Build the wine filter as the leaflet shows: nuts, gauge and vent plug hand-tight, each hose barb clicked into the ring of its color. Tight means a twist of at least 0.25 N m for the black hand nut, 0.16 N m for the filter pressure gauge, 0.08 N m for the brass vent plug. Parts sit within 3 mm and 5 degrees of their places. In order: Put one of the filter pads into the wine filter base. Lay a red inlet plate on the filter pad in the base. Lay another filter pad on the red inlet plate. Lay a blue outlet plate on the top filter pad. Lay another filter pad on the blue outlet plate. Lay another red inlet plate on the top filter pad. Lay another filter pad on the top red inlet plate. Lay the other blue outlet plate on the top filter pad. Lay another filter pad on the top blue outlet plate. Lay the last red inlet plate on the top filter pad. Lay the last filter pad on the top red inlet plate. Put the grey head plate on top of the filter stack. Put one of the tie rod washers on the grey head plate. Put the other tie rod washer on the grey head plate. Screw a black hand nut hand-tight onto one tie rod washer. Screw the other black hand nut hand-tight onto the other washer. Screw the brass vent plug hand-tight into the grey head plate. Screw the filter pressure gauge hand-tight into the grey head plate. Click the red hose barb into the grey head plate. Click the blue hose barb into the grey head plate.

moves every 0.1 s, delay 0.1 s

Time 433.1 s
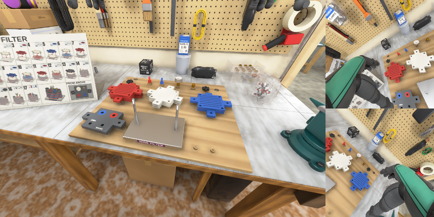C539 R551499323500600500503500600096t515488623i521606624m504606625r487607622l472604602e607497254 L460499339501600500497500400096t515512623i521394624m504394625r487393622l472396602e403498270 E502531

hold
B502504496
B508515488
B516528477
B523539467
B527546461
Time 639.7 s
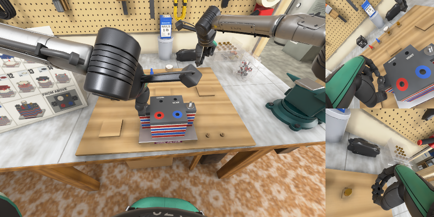C548 R544577393501600502543497590027t515527624i524570625m506569625r490543556l478542551e575520295 L487568311496600505506506400010t517471607i518438608m507455564r490458557l478459552e405506285 E503544

R521489496501489499500 L500508500t500499499i501502499
R528486495501486499500 L500507500501500501500t500501500i500499500
R535483493501482500500 L500504500t500502500i500498500
R538480492501479500500e538494477 L500501500t499503500i499497500
R537481493502480499500e533497478 Lt499503500i499497500
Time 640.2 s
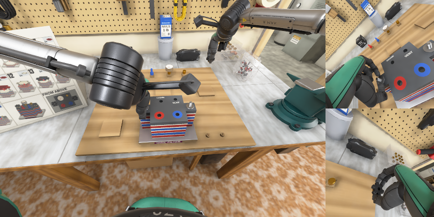C548 R558570390502600505519495598027t515527624i524570625m506569625r490543556l478542551e589518288 L487571311495600506506507400012t517472607i518437608m507455564r490458557l478459552e406507287 E503544

R532484494502483499500 Lt499506501i499493500m500500502r500501501l500500501
R523489495501487500500 Lt499509501i499493499m500501505r500500502
R515491497500492500500 Lm500500506r500502506l501503503
R508496499500496500500 Lt500506499m500500506l501502504
Lt501499499i500499500m500501505r500500504
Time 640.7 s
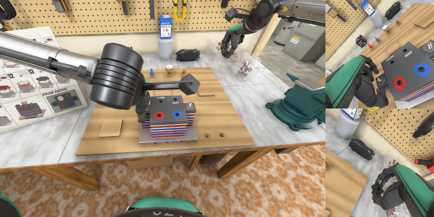C548 R571564388502600508494492600027t515527624i524570625m506569625r490543556l478542551e602518280 L486572311495600506506506400025t516482608i517429607m507456570r490459561l478461555e406507287 E503544

Lt501496499r500500502
Lr500500502l500500502
Lm500500501r500500502
Lr500500502
R500499499 Ll501500501
hold
R500499499
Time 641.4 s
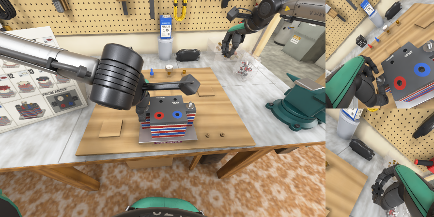C548 R572564388501600508494492599027t515527624i524570625m506569625r490543556l478542551e602518280 L486572311495600506506506400021t517478606i517428607m507457574r490460566l479461559e406507287 E503544

R500499499
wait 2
R496499494500502500500 L500493500
R491499486500504500500 L499485501
R484498477500506500500 L494478508
R478497469500509500500 L489476516499500500500
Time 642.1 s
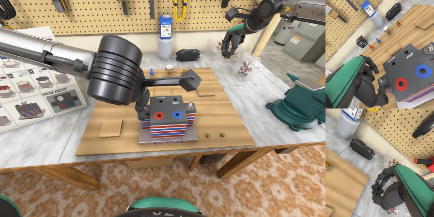C549 R570563385502600508497492600027t515527624i524570625m506569625r490543556l478542551e604517278 L486569311495600506506507400021t517478606i517428607m507457574r490460566l479461559e405506286 E503544

R474496463500511500500 L481484527499500499500
R471496459499512500500 L475494537499500499500e479510486
R470497457499513500500 L472500542499500499500e481511487
R470497457499513500500 L472500543499500499500
R471496457499513500500 L473501543
